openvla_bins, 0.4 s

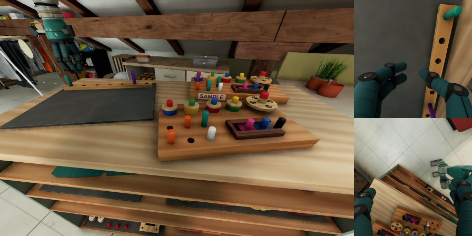R 386 -7 -156, 0 81 59, -85 31 -43, 126, tips 0 -75 146, 12 74 147, -12 74 147. L -386 -192 469, 0 79 61, -11 -61 79, 21, tips 0 19 146, 12 -19 146, -12 -18 146. Base. Head 46 36. Camera 238, 0 -81 -59

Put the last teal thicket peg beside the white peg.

128 128 128 128 128 128 255 128 128 128 128 128 128 128 128 128 64 108 159 123 128 127 41 128 128 128 128 128 128 128 128 128 128 128 128 128 128
